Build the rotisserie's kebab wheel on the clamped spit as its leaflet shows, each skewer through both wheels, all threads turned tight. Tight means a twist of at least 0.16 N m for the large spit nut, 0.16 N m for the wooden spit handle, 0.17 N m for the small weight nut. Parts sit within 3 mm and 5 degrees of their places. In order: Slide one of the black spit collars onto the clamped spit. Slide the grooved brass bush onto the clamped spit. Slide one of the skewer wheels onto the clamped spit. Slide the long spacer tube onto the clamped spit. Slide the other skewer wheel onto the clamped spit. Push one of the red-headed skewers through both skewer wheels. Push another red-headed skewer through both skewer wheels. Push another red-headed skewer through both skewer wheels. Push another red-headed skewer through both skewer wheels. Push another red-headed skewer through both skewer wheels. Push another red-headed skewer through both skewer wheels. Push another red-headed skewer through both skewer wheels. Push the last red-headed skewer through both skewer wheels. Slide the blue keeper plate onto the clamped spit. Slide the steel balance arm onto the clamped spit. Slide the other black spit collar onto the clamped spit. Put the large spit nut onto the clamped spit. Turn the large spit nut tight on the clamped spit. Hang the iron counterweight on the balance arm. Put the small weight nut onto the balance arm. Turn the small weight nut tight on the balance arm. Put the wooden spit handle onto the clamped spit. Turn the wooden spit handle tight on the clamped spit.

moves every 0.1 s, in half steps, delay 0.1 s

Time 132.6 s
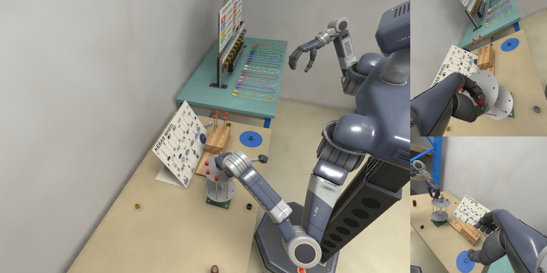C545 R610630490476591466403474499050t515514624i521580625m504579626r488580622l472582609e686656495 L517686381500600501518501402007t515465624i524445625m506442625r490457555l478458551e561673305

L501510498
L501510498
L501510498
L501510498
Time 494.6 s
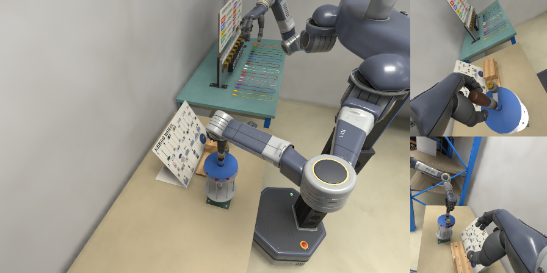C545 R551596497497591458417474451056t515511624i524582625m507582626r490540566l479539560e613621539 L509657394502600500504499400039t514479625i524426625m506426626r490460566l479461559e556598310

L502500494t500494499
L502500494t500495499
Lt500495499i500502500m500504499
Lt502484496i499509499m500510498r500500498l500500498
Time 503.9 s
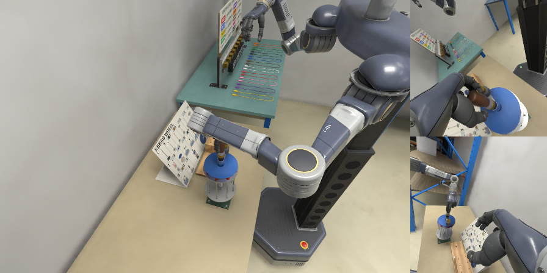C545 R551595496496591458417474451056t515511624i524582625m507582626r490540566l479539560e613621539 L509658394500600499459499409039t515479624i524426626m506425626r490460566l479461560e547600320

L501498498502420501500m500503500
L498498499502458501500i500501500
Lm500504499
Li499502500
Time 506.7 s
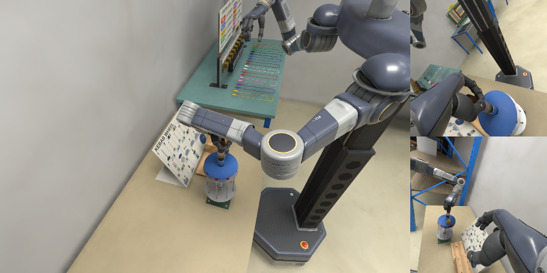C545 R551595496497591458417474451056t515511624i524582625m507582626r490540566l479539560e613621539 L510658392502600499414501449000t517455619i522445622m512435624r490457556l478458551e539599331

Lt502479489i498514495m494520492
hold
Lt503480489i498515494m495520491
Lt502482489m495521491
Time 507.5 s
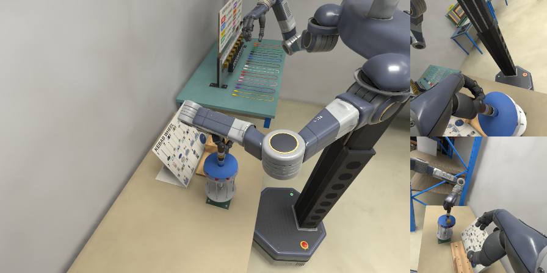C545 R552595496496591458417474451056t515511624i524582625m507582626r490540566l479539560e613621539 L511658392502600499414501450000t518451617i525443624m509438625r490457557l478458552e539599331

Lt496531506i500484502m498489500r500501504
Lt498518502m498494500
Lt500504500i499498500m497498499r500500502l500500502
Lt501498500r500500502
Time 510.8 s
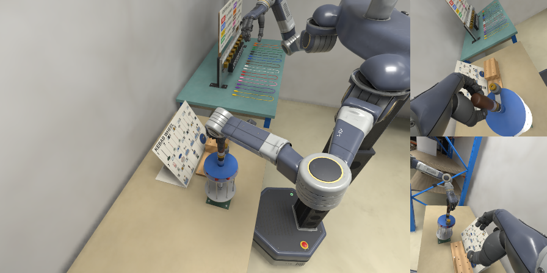C545 R551595496497591458417474451056t515511624i524582625m507582626r490540566l479539560e613621539 L508657397499600499503499400023t514476624i524436625m506440624r490460563l479461557e554597311

L502498501500530500500t505466487i497518494m499513494r500500497
L502498501500556500500t504470489i498516495m500511495l500499498
L503498502500570500500t501476493i499513496m500508497r500499497l500500498e458510546
L504498501500572500500t497484496i500511497m500504499l500500498
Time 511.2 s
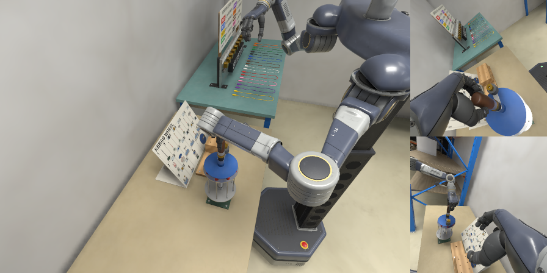C545 R551595496497591458417474451056t515511624i524582625m507582626r490540566l479539560e613621539 L507657397499600499476499403022t519475624i523435626m506442624r490460560l479460554e551600315

L506498499498572499500t493488497i500509498m501500500r500499497l500499498e454496558
L510500497498574499500t496494499i499508498m501495502l500499498
L509500495498574499500t501500500i499506498m500496501r500499499e459492564
L506500492500566500500t503501501i499505499m500498501r499498500e463486560
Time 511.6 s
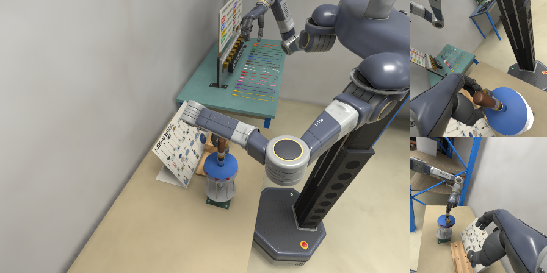C545 R551596497497591458417474451056t515511624i524582625m507582626r490540566l479539560e614621539 L508657398499600500429499430019t512472623i524434626m507441624r490459557l478459552e542600327

L502500491500540500500r500499501l500500501e477488538
L501500493497514500500t503497500i499508498m500501500e491498518
Lt502493498i499511497m500503499
Lt502495499i500508498m500502499r500499499l500500499
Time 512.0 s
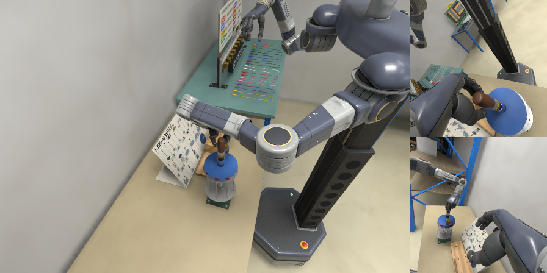C545 R551595497497591458417474451056t515511624i524582625m507582626r490540566l479539560e613621539 L508657398499600500413499450022t514474624i523434626m506441624r490458558l478459552e537598334

L502500497500500500500t502496499i500507498m500500499
hold
hold
Lt501496499
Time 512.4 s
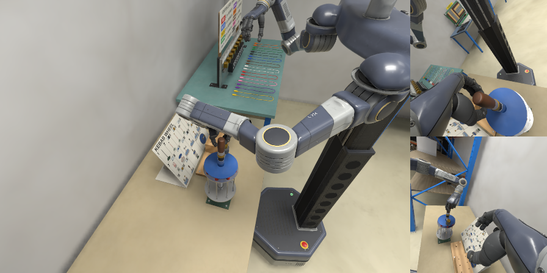C545 R551596496497591458417474451056t515511624i524582625m507582626r490540566l479539560e613621539 L508657398500600500413500451022t514474624i524434626m506441623r490457557l478459551e537598335

L502498497500500500500
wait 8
Lt501498500i499504499
Lt500499500i500501500
Lt500501500i500499500m500499500
Lt500503500i500497500m500497500
Lt500504500i500496500m500495500
Lt500506500i500493500m500489501r500501502l500500501
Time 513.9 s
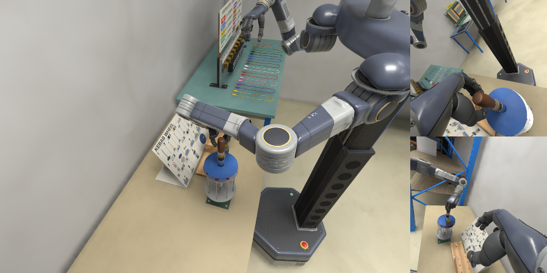C545 R551595496497591458417474451056t515511624i524582625m507582626r490540566l479539560e613621539 L508657398500600500413500451025t514476624i524432626m506440623r490457557l478459551e537598335

L503500500t501503500m500489501r500500503l500501503
Lm500492501r500502505
Lm500496501r500500504l501501505
Lr499500503
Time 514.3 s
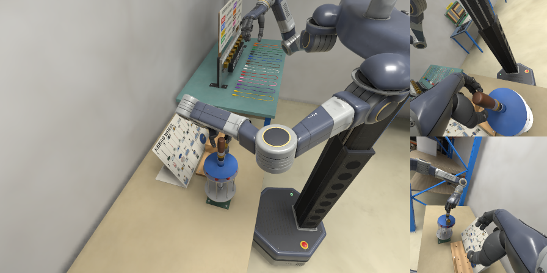C545 R551595496497591458417474451056t515511624i524582625m507582626r490540566l479539560e613621539 L508657398500600500413500451039t515480624i524426626m506428624r490458560l478460554e537598335

L505500491500480500500i500501500r500502504
L508502473500442500500r500502504l500500502
L511502468500414500500e561514408
L507500478500404500500e562502416
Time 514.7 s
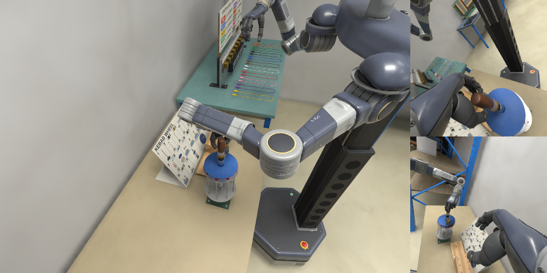C545 R551596497497591458417474451056t515511624i524582625m507582626r490540566l479539560e613621539 L509657395500600499431499428039t515480624i524426626m506426625r490460565l478460558e544601323

L505500491500404500500l501500501e562500429
L501500498500404500500e559494439
L500498500502424501500
L500498500502462501500m500504499
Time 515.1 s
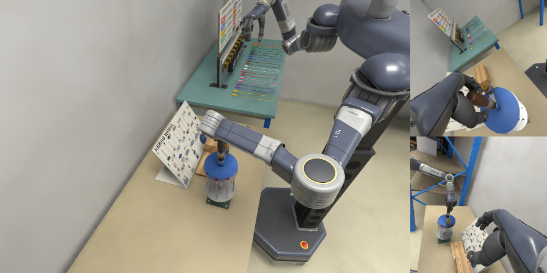C545 R551595496496591458417474451056t515511624i524582625m507582626r490540566l479539560e614621539 L510657394501600499488499401041t515480624i524426626m507423626r490460566l479460559e554600312

L500500497m500504499
Li499500499m500504499
hold
L501498498m500504499
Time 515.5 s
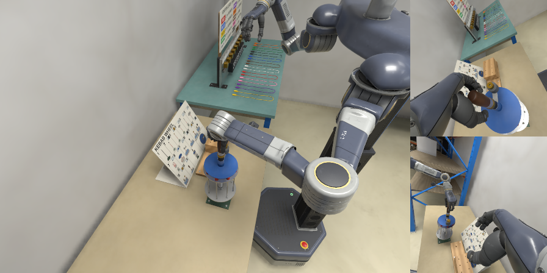C545 R551596496497591458417474451056t515511624i524582625m507582626r490540566l479539560e613621539 L509657394500600500505500400040t515480624i524426626m507425625r490460566l479460559e557599309

L501498506
L498498509500500503500i500501500m499504499
Lm499503500
Lm500499500
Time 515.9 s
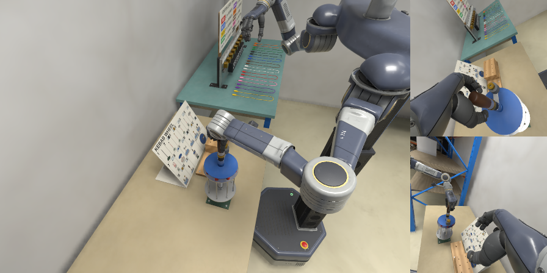C545 R551595496497591458417474451056t515511624i524582625m507582626r490540566l479539560e613621539 L509657395500600500505500400038t515480624i523426625m506428624r490460566l479460559e556599310

Lm500497501
hold
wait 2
L504498498
hold
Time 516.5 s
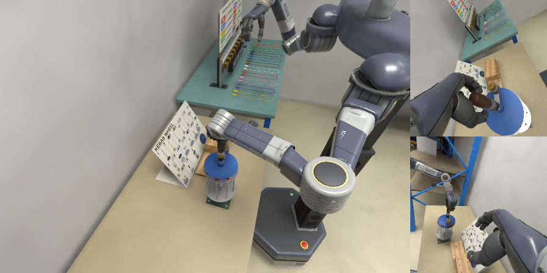C545 R551595496497591458417474451056t515511624i524582625m507582626r490540566l479539560e613621539 L509657395499600500505500400039t515480624i523426625m506426625r490460566l479460559e556599310

hold
hold
L502500501t500493500i500506500m500505500
L500500503500500497500t500490500i500510500
Lt500496500i500504500m500505500
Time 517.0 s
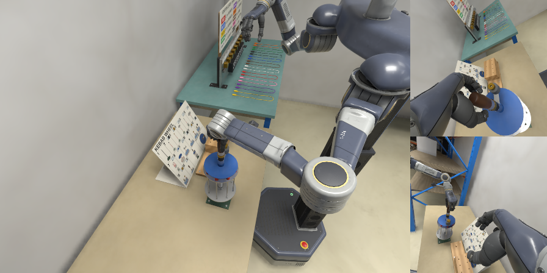C545 R551595496497591458417474451056t515511624i524582625m507582626r490540566l479539560e613621539 L509657395499600500505500400037t515479624i523428625m506427625r490460566l479460559e556599310

L503498500500504500500t500497500i500499500m500505500
L503498500500528500500t500501500i500501500m501500500e482500516
L503498500500556500500t501485496i499509498m500506497r500500498l500500499
L501498498502570501500t502474491i499515496m500512495r500500497l500500497
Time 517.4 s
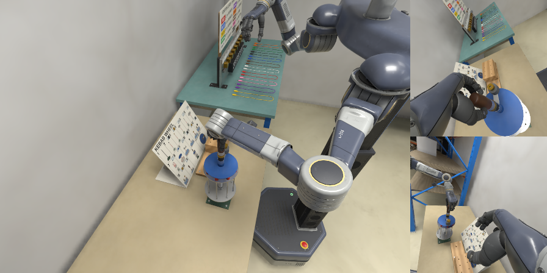C545 R551595496497591458417474451056t515511624i524582625m507582626r490540566l479539560e613621539 L509657396501600500496500400028t515475624i523431625m506432626r490460566l479460559e554599312

L501500498500572500500t502472490i498514496m499513495e454504551
L503500500500570500500t501470489i498516495m500514495r500500497l501500498
L503500500500570500500t499468487i497518494m500515494r500500497l501499498
L503500500500572500500t496466484i498520493m500515493l501499498e454486563
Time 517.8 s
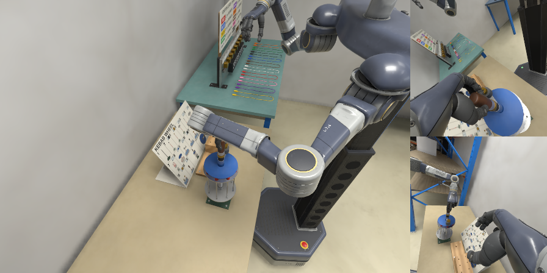C545 R551596496497591458417474451056t515511624i524582625m507582626r490540566l479539560e613621539 L509657396500600500446500416022t521471624i523433625m505434624r490460563l479460556e545601322

L504500498499568502500t492468486i498519494m500513494r500500497l500500498
L501498498499542502500t490472488i498516495m501512495l500500498
L500498500t487476490i498513496m502510496r500499497l500500498
Lt486480492i499509497m501509497l500499498
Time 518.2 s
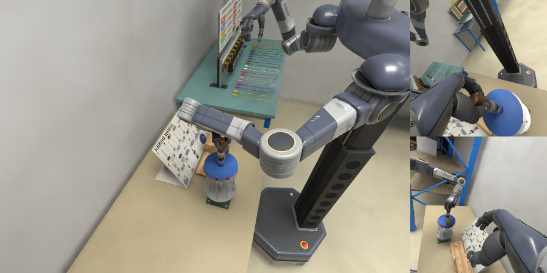C545 R551595496496591458417474451056t515511624i524582625m507582626r490540566l479539560e613621539 L509657395500600500415500448018t525469623i523436625m505435624r490460560l479460554e538599332

Lt485482493i499508497m501508497r500499498
Lt494489496i499505498m501506498
L500498503t497496499i500502500m500503499r500500501
L502496501t501501500i500499501m499501500l500501501
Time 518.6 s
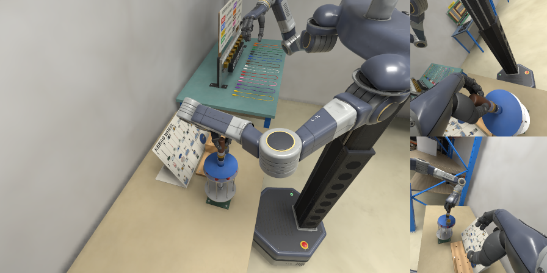C545 R551595496497591458417474451056t515511624i524582625m507582626r490540566l479539560e613621539 L510657395501600500414500449019t523469623i524437624m506433625r491459557l479459552e538599333

Lt501502500i500497500m499499500
L500492500500498500500t501503500i500496500m500498500
L501472498t500504500i500495500m500496500
L506452492501494498500t495514501i500488501m500488500r500500502l501501502
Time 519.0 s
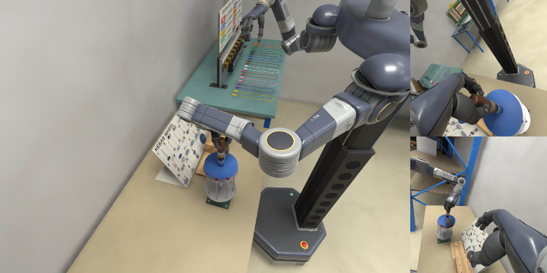C545 R551596497497591458417474451056t515511624i524582625m507582626r490540566l479539560e613621539 L509656395501600500414500449024t525472623i524434625m505431625r491459559l478460553e538598332

L517444475502476494500t493521501i500480500m501480500r500501504l501502503e521482461
L527448460502458488500t493519501i500482500m501484500l500501505e536482439
L533464449501450486500t495512500r500501503
L535480446504448485500l500500503
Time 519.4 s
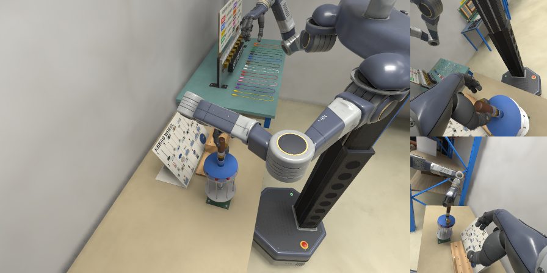C545 R551596497497591458417474451056t515511624i524582625m507582626r490540566l479539560e613622539 L512645391505600501425505435062t518491625i524415625m506413625r491460562l479461556e543595324

L534486448505448484500r500500502
L533488449502448484500l500500502e575506435
L532488454502450484500r499500502e577502442
L531488458503456487500e570502454
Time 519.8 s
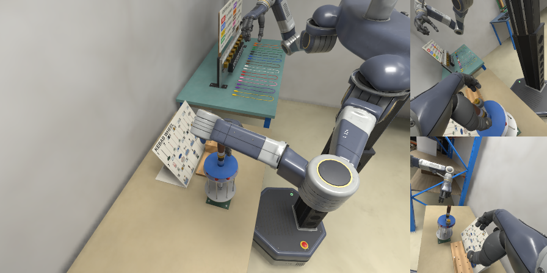C545 R551595496497591458417474451056t515511624i524582625m507582626r490540566l479539560e613621539 L520642380515599507457513411070t516496624i524411625m506411625r491460564l479461559e558597308

L525490469502466491500r500499501
L516494477502478494500
L507498488501490496500
hold
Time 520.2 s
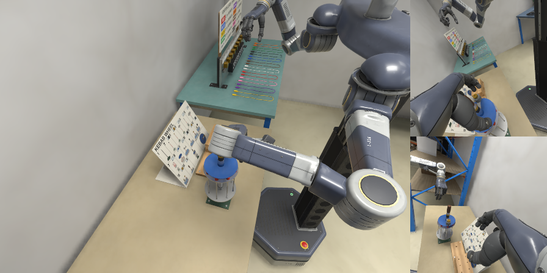C545 R551595496496591458417474451056t515511624i524582625m507582626r490540566l479539560e613621539 L525640373519597514483517403070t516496624i524411625m506411625r490460566l478461560e571597300

hold
hold
hold
hold
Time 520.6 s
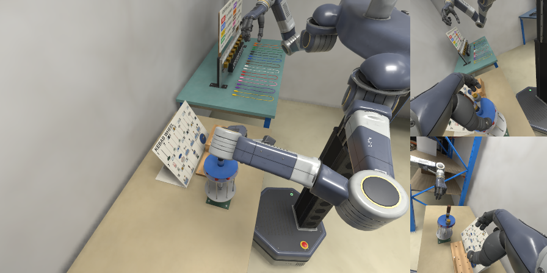C545 R551596496497591458417474451056t515511624i524582625m507582626r490540566l479539560e613621539 L525640373520597514485517403070t516496624i524411625m506411625r490460566l478461560e572597300

hold
hold
hold
hold
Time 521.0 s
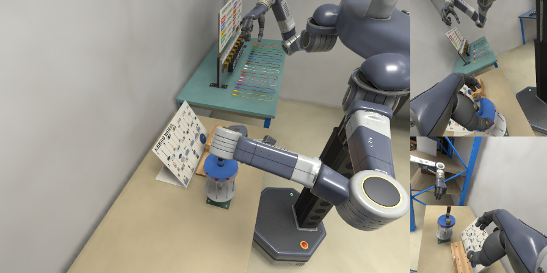C545 R551595496497591458417474451056t515511624i524582625m507582626r490540566l479539560e613621539 L525640372520597514485517403070t516496624i524411625m506411625r490460566l478461560e572597300

hold
hold
hold
hold
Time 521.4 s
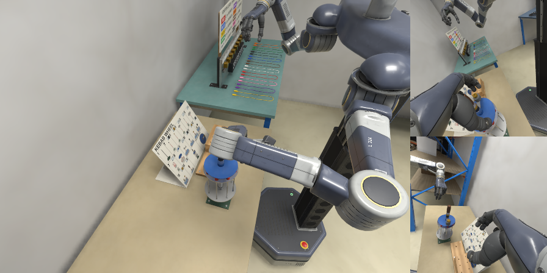C545 R551595496497591458417474451056t515511624i524582625m507582626r490540566l479539560e613621539 L525640372520597514484517403070t516496624i524411625m506411625r490460566l478461560e572597300

hold
hold
hold
hold
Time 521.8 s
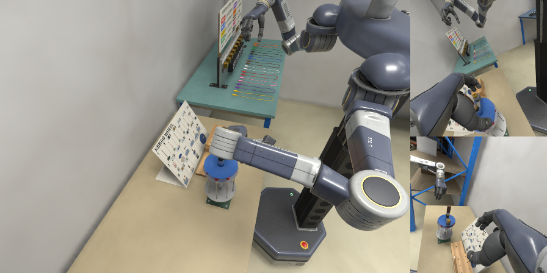C545 R551595496497591458417474451056t515511624i524582625m507582626r490540566l479539560e613621539 L525640372520597514484517403070t516496624i524411625m506411625r490460566l478461560e572597300

done
